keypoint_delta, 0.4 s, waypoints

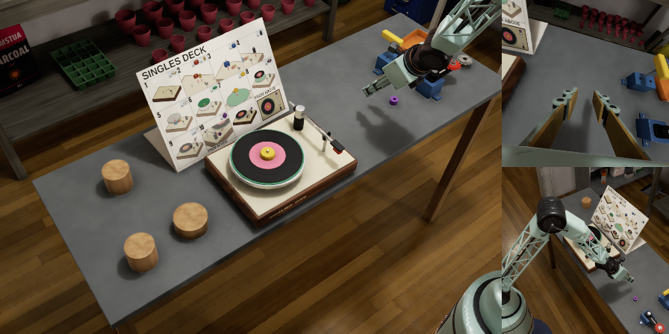R 422 1089 1268, -26 83 50, 79 -12 60, 41. Camera 1207, 1 76 64, 100 -1 0

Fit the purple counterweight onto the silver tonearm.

R614555546464476504479490509
